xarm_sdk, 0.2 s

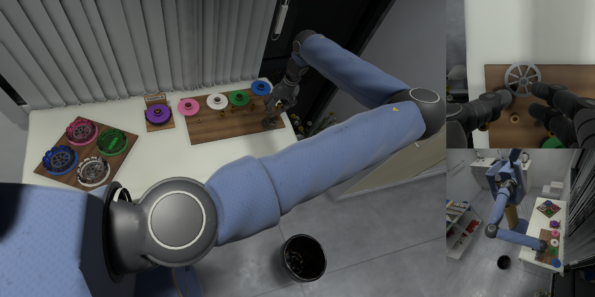R 643 -685 1008, 0 7 -100, -6 100 7, 23, tips 0 -23 177, 15 22 178, -15 21 178. Base. Camera -48 -267 1908, 50 -14 -86, -16 -99 7
arm.set_servo_cartesian([643.4, -685.4, 1007.7, 175.9, 0.1, -176.7])
arm.set_gripper_position(127)
arm.move_thumb(0.0, -23.5, 176.9)
arm.move_index(15.2, 22.0, 178.3)
arm.move_middle(-15.2, 21.5, 177.9)
base.move(0.0, 0.0, 0.0)

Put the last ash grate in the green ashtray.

arm.set_servo_cartesian([642.9, -685.0, 1000.8, 175.9, 0.1, -176.7])
arm.move_thumb(0.0, -24.3, 176.8)
arm.move_index(15.2, 22.3, 178.6)
arm.move_middle(-15.2, 21.2, 178.0)
